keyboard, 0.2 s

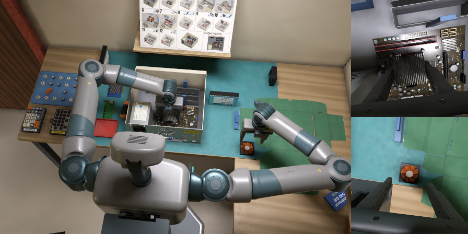R 338 1430 606, -1 100 0, 100 1 -9, 85. L -45 1511 772, 0 100 0, 100 0 -10, 69. Base. Camera 2401, -1 89 45, 100 1 0

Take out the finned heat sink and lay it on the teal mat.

L> d1 r18 x10
